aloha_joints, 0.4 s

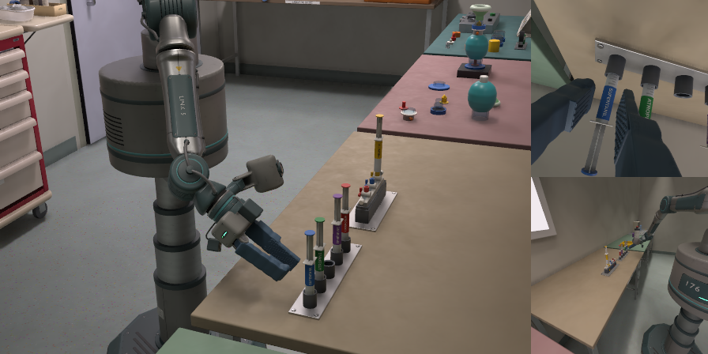R joints 117 80 59 -95 -44 54, -177 -782 80, 42 -69 -59, 86 51 2, 28. Torso joints 347. Base. Camera -852 -1639 720, 54 74 -39, 80 -60 -3
[2.044, 1.395, 1.034, -1.656, -0.767, 0.949, 0.31, 0.347, 0.000, 0.000, 0.000]

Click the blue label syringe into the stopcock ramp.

[2.001, 1.484, 0.874, -1.695, -0.744, 1.046, 0.31, 0.347, 0.000, 0.000, 0.000]
